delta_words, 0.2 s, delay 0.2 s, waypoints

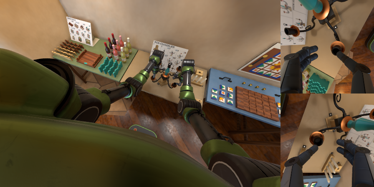R 350 770 496, -5 94 35, -18 -35 92, 48, tips 0 -33 146, 12 32 147, -12 32 147. L 145 770 583, 9 94 34, -19 35 -92, 49, tips 0 34 145, 12 -32 146, -12 -32 147. Base. Camera 1827, 0 91 42, 100 0 0

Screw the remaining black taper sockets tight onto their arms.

R left 3 up 4 near 14 tipnear 4 ccw 40 tipright 1 open 1t500500500i500501500m500501500 L left 8 up 4 near 13 tipnear 4 ccw 41 tipleft 1 open 1t500500500i500500500m500500500 B500500500
